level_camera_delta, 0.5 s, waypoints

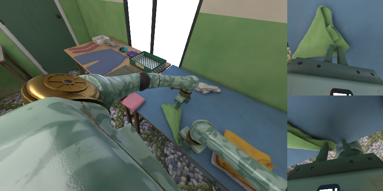R 223 579 145, -4 100 3, 53 5 -85, 43. L 240 562 385, -11 99 -12, 72 16 68, 14. Base. Head 52 49. Camera 1377, 0 75 66, 100 0 0

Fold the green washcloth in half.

R500500500500500500499 L505501504501500500486 B500500500
